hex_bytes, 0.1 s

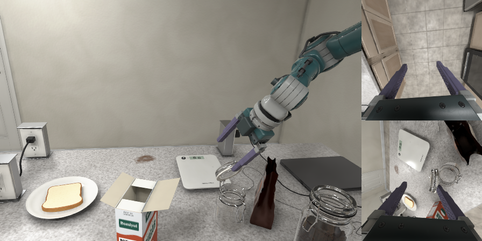R 142 308 581, -38 84 40, 36 53 -77, 80. L 121 250 -106, 0 100 0, 15 0 -99, 80. Camera 516, 2 36 93, 100 -4 0

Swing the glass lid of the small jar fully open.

805793818800800800000800800800800800800000
